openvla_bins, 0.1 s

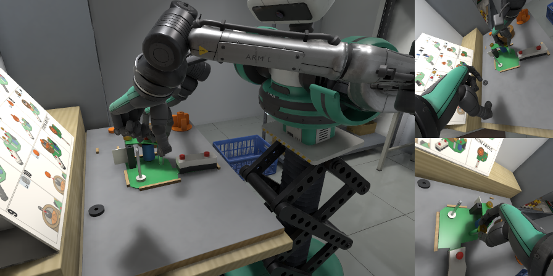R -136 -2 763, 1 91 42, -97 -9 21, 15, tips 13 33 124, 24 60 124, 6 66 125, -10 43 55, -22 42 51. L -103 17 491, 0 90 44, 67 33 -67, 37, tips 15 -11 113, 15 -83 114, 7 -44 74, -10 -40 66, -21 -39 60. Base. Camera 440, -1 -90 -43

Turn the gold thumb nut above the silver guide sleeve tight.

128 128 128 128 147 138 2 128 128 128 128 128 128 128 128 128 128 128 128 128 128 128 128 128 128 128 128 128 99 128 128 128 128 128 128 128 128 128 128 128 128 128 128 128 128 128 128
